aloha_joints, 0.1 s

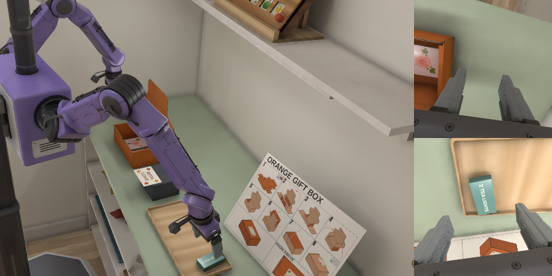R joints 162 44 -52 100 16 -32 -61, 338 -633 906, 26 0 -96, 2 100 0, 89. L joints 148 -11 -2 114 29 -41 -8, 457 225 947, 0 0 -100, 13 99 0, 48. Torso joints 770. Base. Camera -310 -1351 1874, 54 65 -53, 80 -59 9
[2.591, -0.193, -0.038, 1.998, 0.508, -0.719, -0.143, 0.51, 2.835, 0.767, -0.900, 1.745, 0.276, -0.553, -1.065, 0.95, 0.770, 0.000, 0.000, 0.000]

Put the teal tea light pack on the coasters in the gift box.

[2.591, -0.194, -0.038, 1.997, 0.508, -0.720, -0.142, 0.51, 2.804, 0.797, -0.875, 1.727, 0.268, -0.531, -1.070, 0.56, 0.770, 0.000, 0.000, 0.000]
